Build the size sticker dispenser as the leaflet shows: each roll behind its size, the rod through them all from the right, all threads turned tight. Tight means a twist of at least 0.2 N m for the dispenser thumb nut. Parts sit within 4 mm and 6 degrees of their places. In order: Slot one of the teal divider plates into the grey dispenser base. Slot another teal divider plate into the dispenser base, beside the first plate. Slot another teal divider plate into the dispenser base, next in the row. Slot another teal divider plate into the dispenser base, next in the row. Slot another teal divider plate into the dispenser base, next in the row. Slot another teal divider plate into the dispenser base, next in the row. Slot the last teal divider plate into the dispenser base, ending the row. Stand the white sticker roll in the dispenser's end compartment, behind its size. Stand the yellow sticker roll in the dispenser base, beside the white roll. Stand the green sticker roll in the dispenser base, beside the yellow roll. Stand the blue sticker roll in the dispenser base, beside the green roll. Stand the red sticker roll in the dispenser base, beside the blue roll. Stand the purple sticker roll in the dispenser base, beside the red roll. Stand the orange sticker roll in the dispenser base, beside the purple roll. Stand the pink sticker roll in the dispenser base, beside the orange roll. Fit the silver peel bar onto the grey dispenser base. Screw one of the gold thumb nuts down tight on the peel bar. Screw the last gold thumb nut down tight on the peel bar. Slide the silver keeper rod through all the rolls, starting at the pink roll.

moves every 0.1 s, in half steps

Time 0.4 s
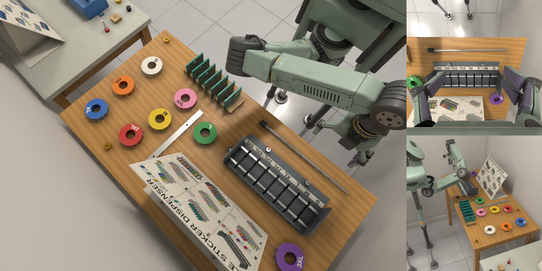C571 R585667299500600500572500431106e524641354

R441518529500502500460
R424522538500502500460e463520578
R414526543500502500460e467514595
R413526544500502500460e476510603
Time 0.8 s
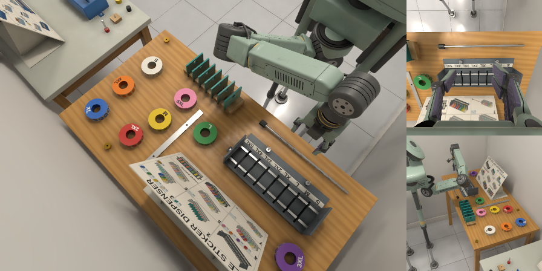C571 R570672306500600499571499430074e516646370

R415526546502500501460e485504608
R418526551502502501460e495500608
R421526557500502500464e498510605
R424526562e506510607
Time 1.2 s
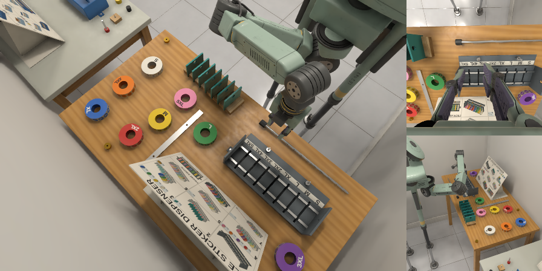C571 R552678318500600499570499429038e514648394

R431528567502502501500e512512607
R437528572e523506603
R443526577e529510603
R449526580500502500500e539508603
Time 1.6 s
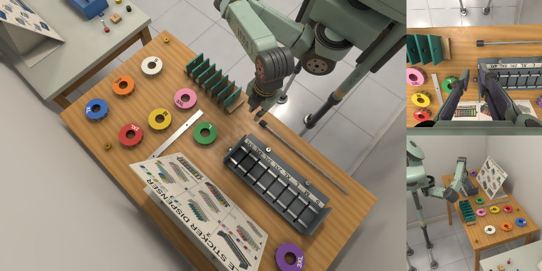C571 R537684334500600500570500428020e518651418

R450526584e546512604
R454526586e554508598
R455526588502502501500e558512590
R461526574e557502572
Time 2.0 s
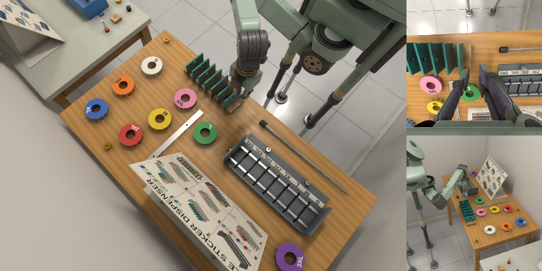C571 R526691355500600499569499427020e530654440

R470526558e546504554
R481526539e525512532
R493528515
R497522503
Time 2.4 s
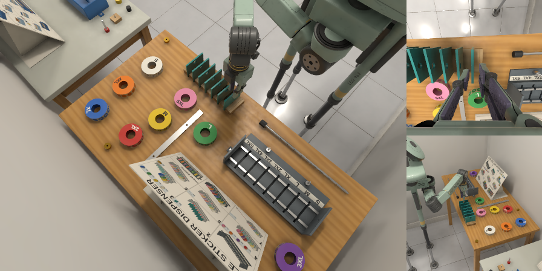C571 R522697361500600500569500427020e536656448

hold
hold
R500500500
R499510502
R499524504
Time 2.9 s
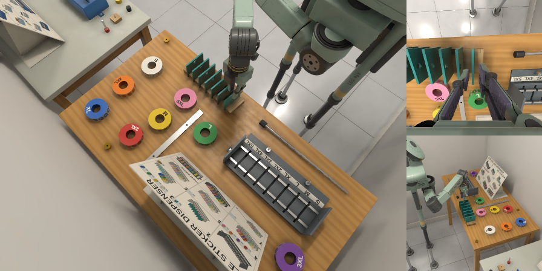C571 R522697362500600500569500427020e536657449

R498540506
R497552503
R500546500
R500530500
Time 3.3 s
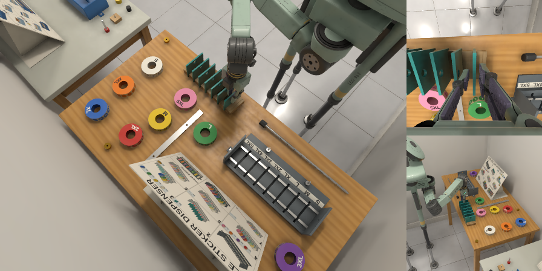C571 R522708362500600500569500427020e536663450

R502514501
hold
hold
R498500499500500500480
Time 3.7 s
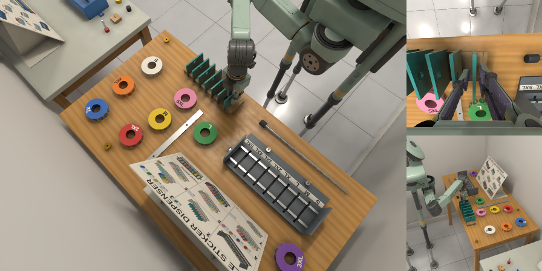C571 R522709362500600500569500427020e536664451

hold
hold
hold
hold
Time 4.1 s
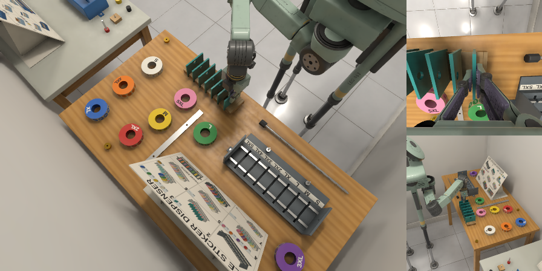C571 R522709362500600500569500427006e536664451

hold
hold
hold
hold
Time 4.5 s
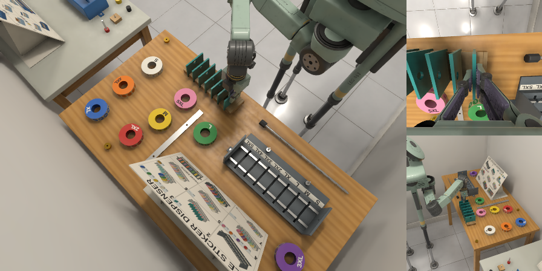C571 R522709362500600500569500427005e536664450

hold
R500484500
R501464498e504474495
R505438491
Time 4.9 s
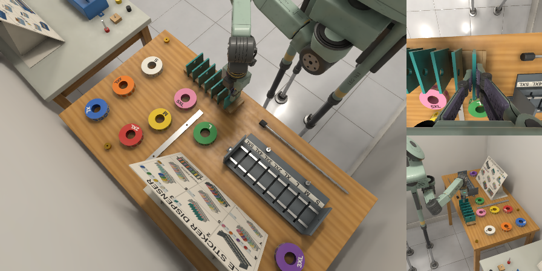C571 R522704362500600500569500427005e536661450

R514420478
R529428454500500497500
R547442432500498497500e473442438
R562468424500498497500e473446433
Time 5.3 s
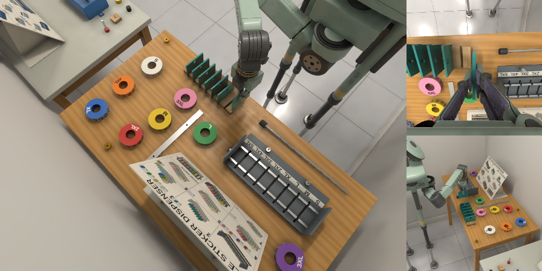C571 R530689351501600500569500428005e532650441

R574488418498498496500e471452429
R577500418e459478421
R575502420497500497500e449500408
R575502417498498496500e445510394
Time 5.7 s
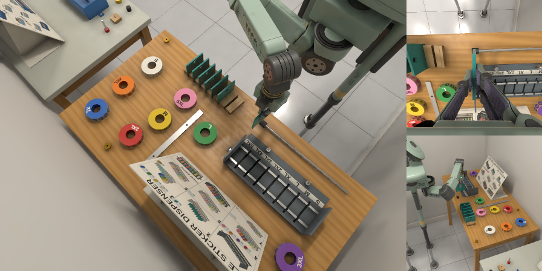C571 R546689333502600499570498428005e524643422

R571500413498498496500e456502385
R563500407e464504375
R558500400497500497500e473506373
R549502398495498496500e480518371
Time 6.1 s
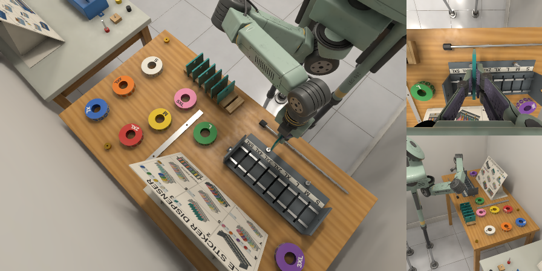C571 R560689312504600499570496429005e516644395

R541502396e494514377
R534502391497500497500e508500384
R527500390497500497500e516500394
R520500392497498497500e515524392
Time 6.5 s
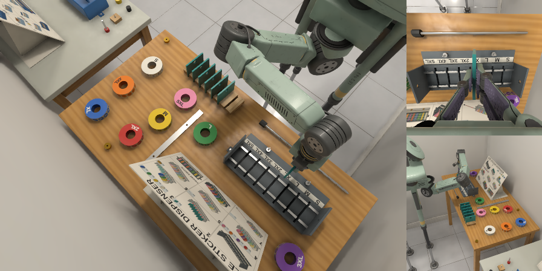C571 R568689289507600498571494430005e517645369

R519504388e522526393
R520512389496498499500e531518401
R522518396496498499500
R525538414
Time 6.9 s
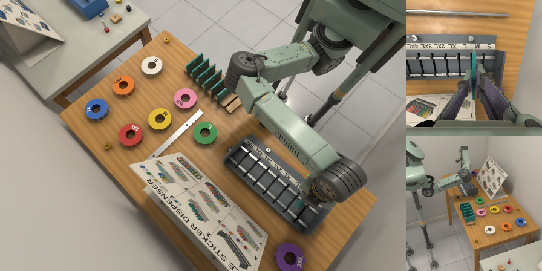C571 R573691265508600498572492431005e524649346

R523556436
R514554465
R503540487
R498522499498500499500
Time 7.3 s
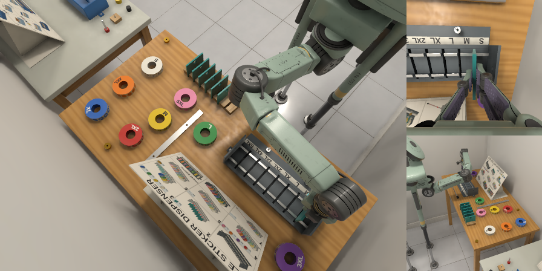C571 R576701259508600497572492431005e526654338

R497508500
hold
hold
hold
R501504498498500499500
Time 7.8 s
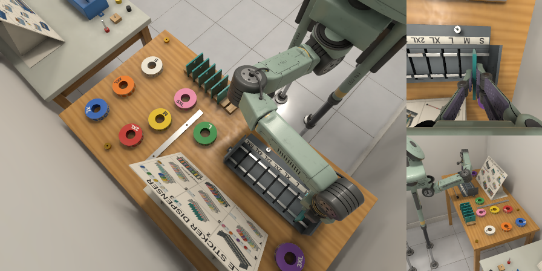C571 R575702259509600497572491431005e526655339

R503506497497500500500
R503508497497500500500
R501510498
R499510502
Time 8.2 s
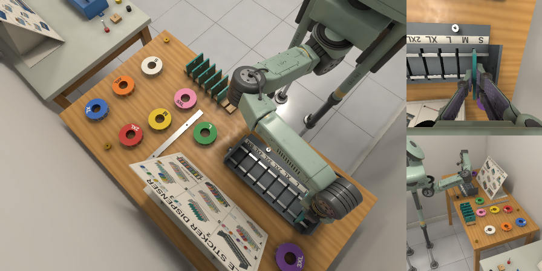C571 R576704258509599495572490431005e526656339

R499510502
R500510500
R500510500
R500508500502500501500
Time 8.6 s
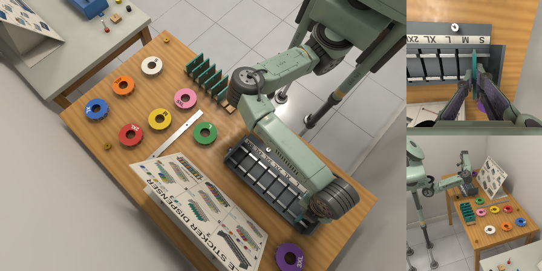C571 R576706258509599495572490431005e525657339

R500506497503500503500
R501504496503500505500
R501504496503500505500
R503504497502500507500
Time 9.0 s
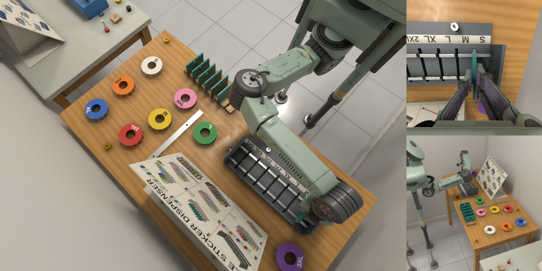C571 R576707258506600498572494431005e527656337

R504508498502500510500
R504508498501500508500
R503508500500500506500
R501508498
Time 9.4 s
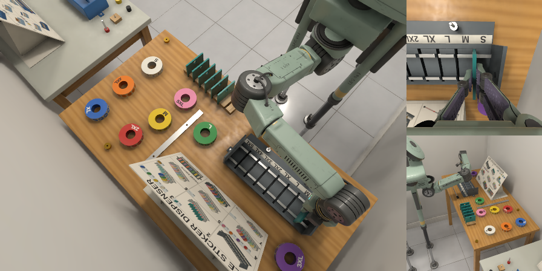C571 R577709258500600499572499431005e529655335

R501508498
R500504500
hold
hold
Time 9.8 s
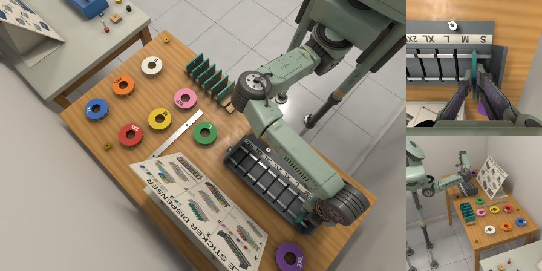C571 R577709257501600499572499431005e529656335

R500504500500500500514
hold
R500502500
hold
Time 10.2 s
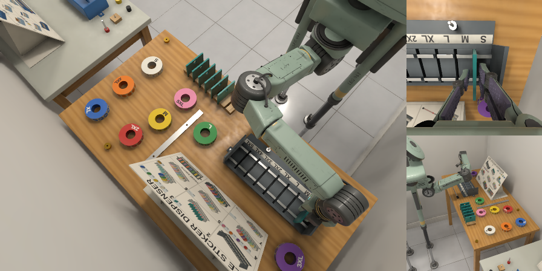C571 R577710257501600499572499431019e529656335

hold
hold
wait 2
R500486500
R500468500500502500500
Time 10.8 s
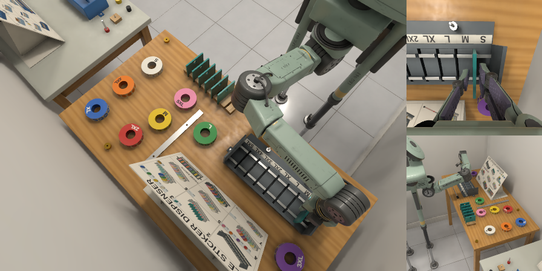C571 R577708257501600499572499431020e529655335

R499446504500504500500
R495436512500508500500
R485452524500520500500
R477474540500534500500
